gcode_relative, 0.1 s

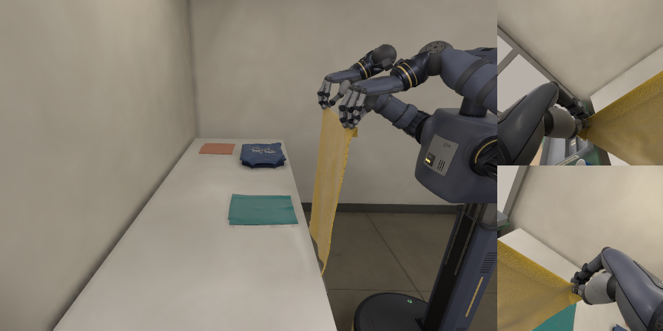R 523 -15 1327, 33 -1 -94, 94 -3 33, 0, tips 15 41 124, 23 52 126, 7 52 126, -13 47 122, -28 49 110. L 528 220 1327, 33 -1 -94, -94 4 -33, 0, tips 14 -40 125, 21 -52 126, 6 -54 127, -13 -46 122, -28 -49 109. Base. Camera 777 900 1487, 0 -93 -38, -100 0 0

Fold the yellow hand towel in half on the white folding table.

G4 P0
